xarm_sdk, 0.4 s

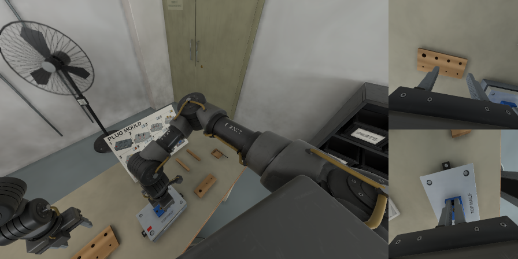R 353 -7 103, 0 0 -100, -95 -32 0, 7. L 380 300 147, 0 0 -100, 34 -94 0, 65. Base. Camera 124 -37 733, 65 -33 -69, -45 -89 0
right.set_servo_cartesian([352.8, -6.6, 102.7, -180.0, -0.2, -71.3])
right.set_gripper_position(54)
left.set_servo_cartesian([379.7, 299.7, 147.2, -179.9, -0.1, 19.8])
left.set_gripper_position(505)
base.move(0.0, 0.0, 0.0)

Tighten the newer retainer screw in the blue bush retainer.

right.set_servo_cartesian([352.1, -5.8, 103.8, -180.0, -0.3, -127.9])
right.set_gripper_position(0)
left.set_servo_cartesian([379.5, 300.0, 147.5, -180.0, -0.1, 19.8])
